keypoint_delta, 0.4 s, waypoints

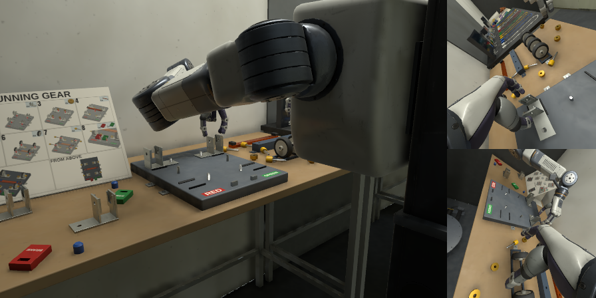R 268 172 1098, 0 100 1, -98 0 -18, 96, tips 15 -12 123, 24 105 124, 6 106 125, -10 40 66, -21 39 60. L -38 235 1136, 0 100 0, -77 0 -63, 54, tips 15 -12 124, 23 -81 125, 6 -82 126, -10 -40 66, -21 -39 59. Base. Camera 1164, -1 25 97, 100 2 0

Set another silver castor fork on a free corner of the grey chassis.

R500500499t500500500i500500500m500500500r500500501l500500500 L427462454526500477475499526t500501500i500500500m500500500r500500499l500500500 B500500500
